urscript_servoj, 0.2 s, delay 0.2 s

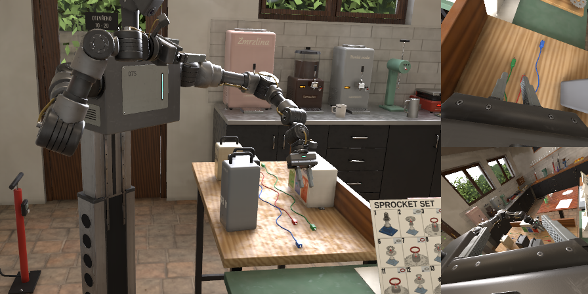R joints 70 38 -13 119 -65 25 -64, 451 -119 663, 5 100 -7, 96 -7 -28, 110. L joints 70 66 -96 92 -30 0 -104, 581 419 148, 49 -35 -80, -58 -82 0, 30. Torso joints 914. Base. Camera 1380 -1087 757, -61 74 -27, 77 64 4
servoj([1.2247, 0.6557, -0.2241, 2.0711, -1.1341, 0.4282, -1.1136]) # right
rq_move(0) # right
servoj([1.2257, 1.1476, -1.6748, 1.6005, -0.5218, -0.0075, -1.8097]) # left
rq_move(186) # left
set_torso([0.914])
set_base([0.000, 0.000, 0.0000])

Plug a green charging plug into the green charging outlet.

servoj([1.2247, 0.6554, -0.2228, 2.0742, -1.1334, 0.4279, -1.1108]) # right
servoj([1.1646, 0.9238, -1.7052, 1.2970, -0.5156, 0.0689, -1.8819]) # left
set_base([0.000, 0.000, -0.0003])
